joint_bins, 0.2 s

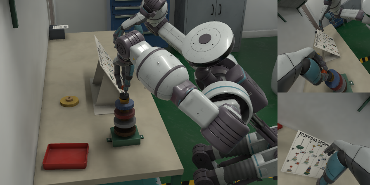R joints 156 43 -56 122 92 -115 75, 590 -119 287, 0 0 -100, 100 0 0, 119, tips 21 -14 152, 30 130 154, 6 130 154. L joints 31 111 49 113 136 -76 -18, 571 288 267, 0 0 -100, -50 87 0, 9, tips 21 -44 153, 34 -73 154, 9 -75 154. Torso joints 128. Camera 388 1635 961, 8 -88 -47, -100 -9 0

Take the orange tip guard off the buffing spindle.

128 128 128 128 128 128 128 255 128 128 128 128 128 128 128 128 128 120 138 130 114 133 129 118 0 128 130 129 128 127 128 128 127 128 128
